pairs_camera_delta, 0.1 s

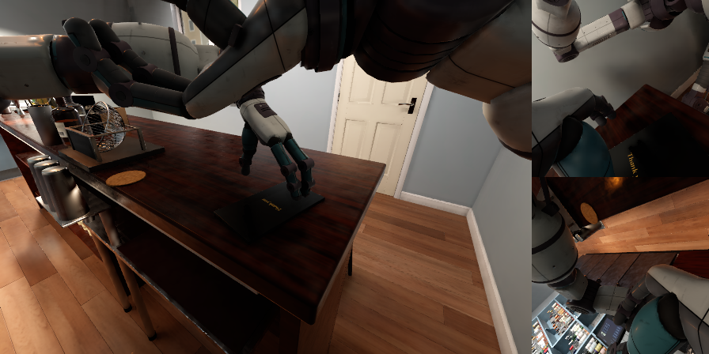R -137 -145 184, -88 -42 -21, -47 72 51, 27, tips 22 34 154, 30 82 155, 6 82 154. L 7 9 459, 5 92 39, -66 -26 70, 119, tips 22 25 145, 30 -141 147, 6 -142 147. Camera 271, 0 -90 -43

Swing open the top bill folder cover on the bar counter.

R: position x=+0 y=+0 z=+1 rotation rx=-0.3 ry=+0.1 rz=+0.3 grip=+1 thumb thumb_x=+0 thumb_y=+0 thumb_z=+0 index index_x=+0 index_y=+0 index_z=+0 middle middle_x=+0 middle_y=+0 middle_z=+0 | L: position x=+0 y=+1 z=+1 thumb thumb_x=+0 thumb_y=+0 thumb_z=+0 index index_x=+0 index_y=+0 index_z=+0 middle middle_x=+0 middle_y=+0 middle_z=+0
